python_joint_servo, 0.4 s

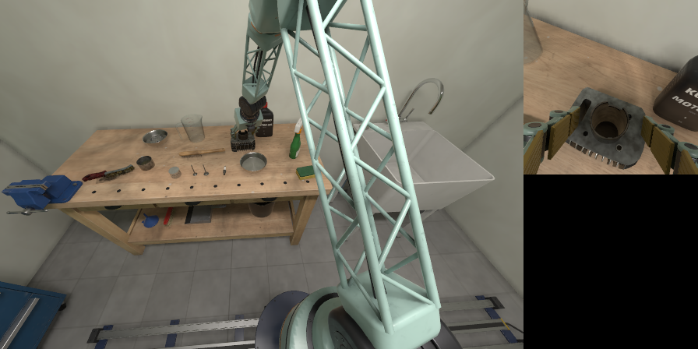R joints -15 42 106 -28 -3 25, 940 258 977, 54 17 -82, 31 -95 0, 104. Torso joints 156. Base. Camera 59 205 1584, 67 -4 -74, -6 -100 0
arm.servo_j([-0.267, 0.739, 1.853, -0.483, -0.058, 0.440])
arm.gripper.move(0.104)
torso.move(0.156)
base.move(0.000, 0.000, 0.000)

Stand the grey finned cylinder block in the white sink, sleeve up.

arm.servo_j([-0.267, 0.739, 1.853, -0.483, -0.058, 0.441])
arm.gripper.move(0.065)
